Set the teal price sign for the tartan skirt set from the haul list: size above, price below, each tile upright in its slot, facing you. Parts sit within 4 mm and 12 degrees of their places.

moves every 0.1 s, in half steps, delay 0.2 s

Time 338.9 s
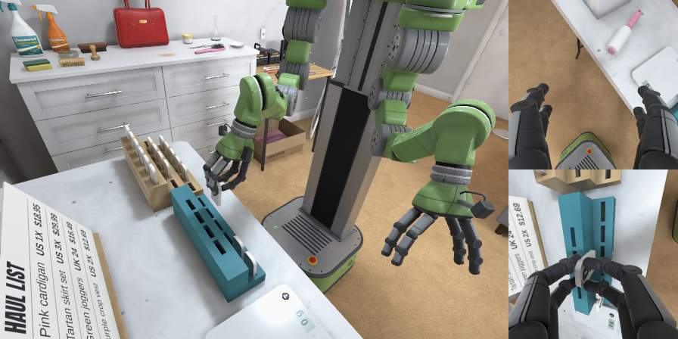C537 R488613381468592478576539552002t518475648i518494634m482493633r482473647e529584463 L590605329492588453400492503126t518574647i518426647m482426647r482574647e605594420

R523496469498500500500
R520502474
R515508480
R513514484
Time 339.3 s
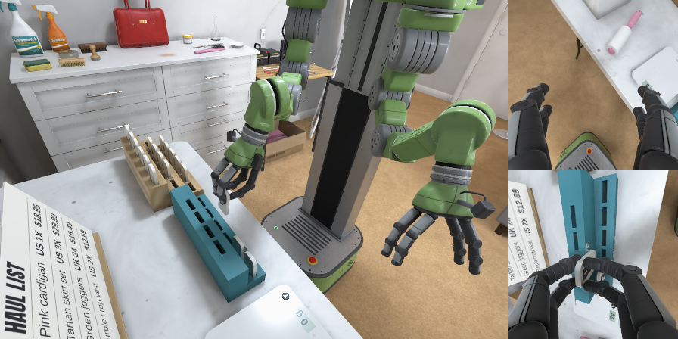C537 R492612374468592478576539552002t518475648i518494634m482493633r482473647e530581458 L590605329492588453400492503126t518574647i518426647m482426647r482574647e605594420

R506514492
R504516499
R502510501
hold
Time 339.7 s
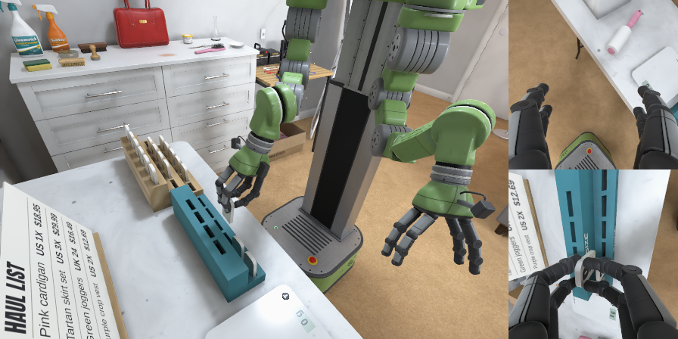C537 R494615371467592478576539552002t518475648i518494634m482493633r482473647e531581456 L590605329492588453400492503126t518574647i518426647m482426647r482574647e605594420

hold
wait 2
R499508502500498502500
R499520502500496502500
R499536502502496501500
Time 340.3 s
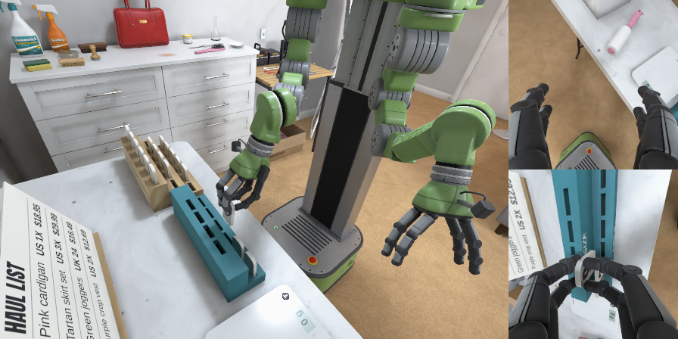C537 R494616370467592478575540552002t518475648i518494634m482493633r482473647e531581456 L590605329492588453400492503126t518574647i518426647m482426647r482574647e605594420

R498544500500496502500
R499546502
R501544504500498500500
R501536504
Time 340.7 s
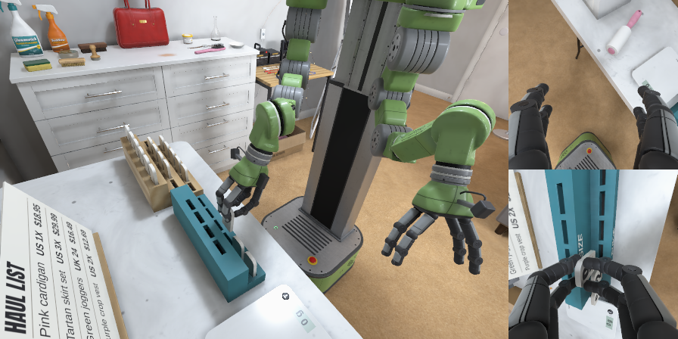C537 R494624370467592478574540555002t518475648i518494634m482493633r482473647e531585458 L590605329492588453400492503126t518574647i518426647m482426647r482574647e605594420

R500528502
R500520502
R500516502
R499514502
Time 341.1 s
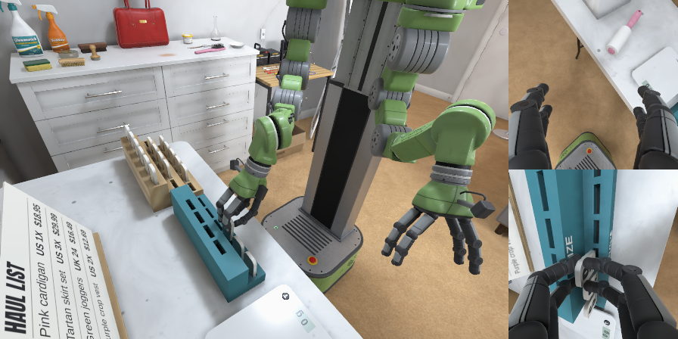C537 R494632370467592478574539555002t518475648i518494634m482493633r482473647e532587458 L590605329492588453400492503126t518574647i518426647m482426647r482574647e605594420

R499516502
R500516502
R500512502
R500506502
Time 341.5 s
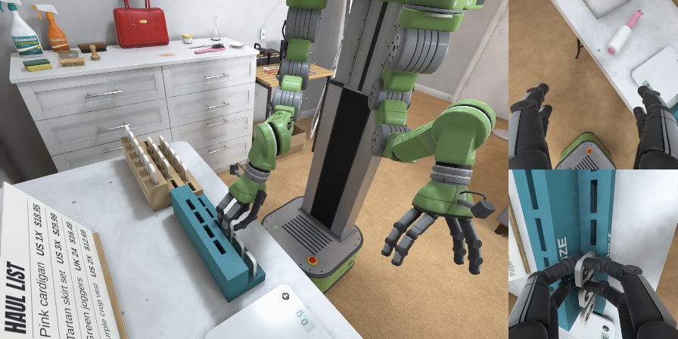C537 R494636370467592478574539555002t518475648i518494634m482493633r482473647e532588459 L590605329492588453400492503126t518574647i518426647m482426647r482574647e605594420

hold
hold
Rt500495500i500499500m500500501r500497500
Rt500496499m500499500
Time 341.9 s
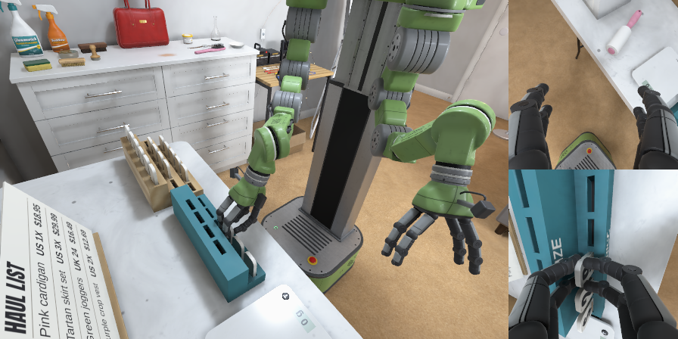C537 R494637370467592478574540555002t518475648i518494634m482493633r482473647e532588459 L590605329492588453400492503126t518574647i518426647m482426647r482574647e605594420

Rm500498500r500497500
Rt500496500m500500501r500497500
Rt500495500r500499500
Rt500497500
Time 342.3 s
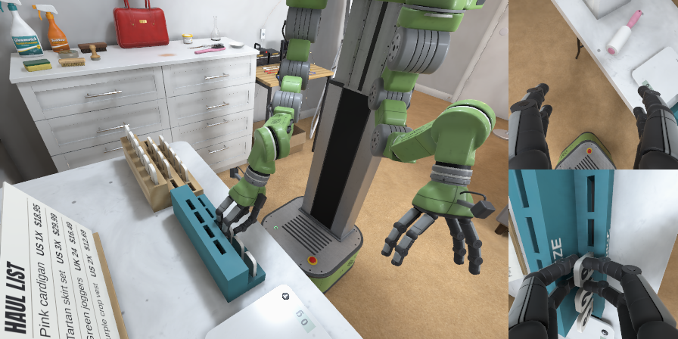C537 R494637370467592478574540555007t518470647i518493634m482492634r482470648e532588459 L590605329492588453400492503126t518574647i518426647m482426647r482574647e605594420

Rr500499499
Rr500498499
hold
hold
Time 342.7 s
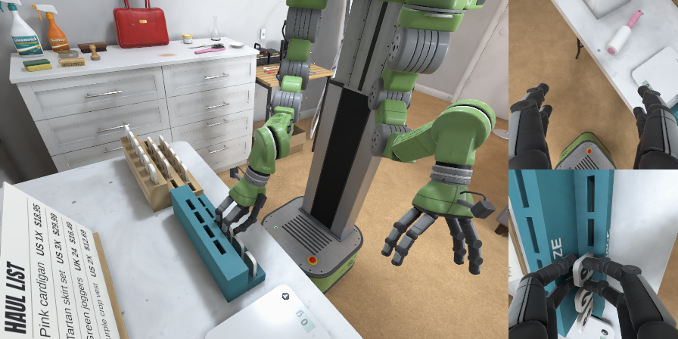C537 R494637370467592478574540555009t518468647i518493634m482492634r482470647e532588459 L590605329492588453400492503126t518574647i518426647m482426647r482574647e605594420

R500486502
R499472504r500498501
R496448507r500499501
R490436517
R476434537r500501500
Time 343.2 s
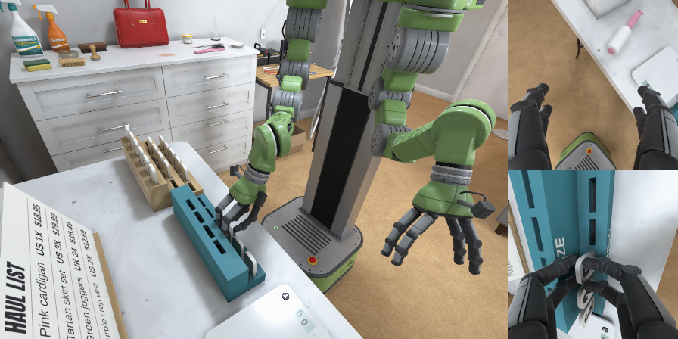C537 R494631370467592478573540555009t518468647i518493634m482492634r482468647e531587459 L590605329492588453400492503126t518574647i518426647m482426647r482574647e605594420

R463450559t500501500
R450468579
R439484592
R433492602501502498500
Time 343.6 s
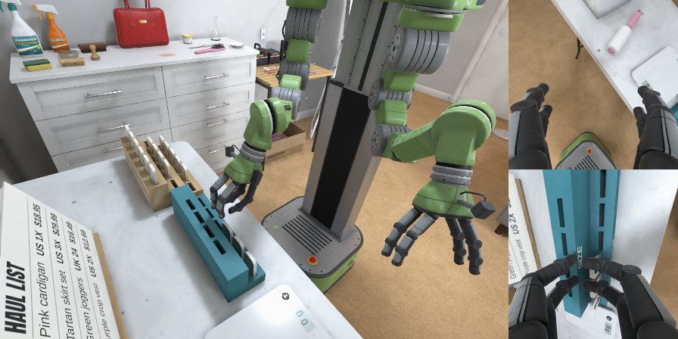C537 R489621379467592477573540555009t518468647i518493634m482492634r482469647e529588465 L590605329492588453400492503126t518574647i518426647m482426647r482574647e605594420

R433492602
R433492602503502497500
R433492602
R433492602
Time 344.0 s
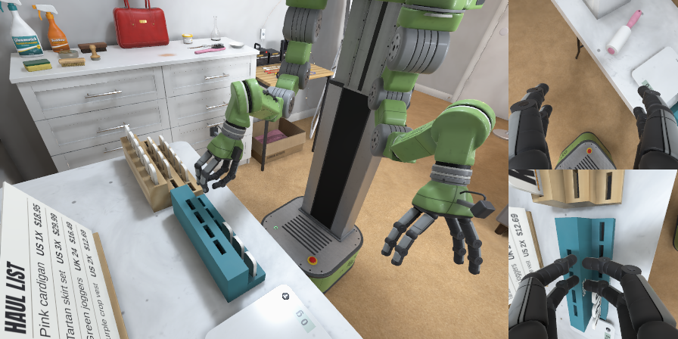C537 R475619398468592477574539554008t518469647i518493634m482492635r482469647e525592478 L590605329492588453400492503126t518574647i518426647m482426647r482574647e605594420

R435492601501502498500
R435492601503502497500
R432492600503502497500
R432492600
